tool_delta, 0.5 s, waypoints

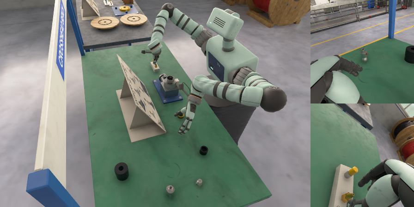R 14 778 1185, 0 100 0, 21 0 98, 17, tips 13 18 104, 13 60 106, 5 37 63. L 115 701 564, -58 81 -8, -15 -2 99, 81, tips 12 11 103, 18 -89 104, 3 -89 105. Base. Camera 849, 1 71 70, 100 -1 0

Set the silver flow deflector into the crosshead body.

R500500500500500500501t500500500i500500500m500500500 L511306551494516510500t500499500i500500500m500500500 B500500500
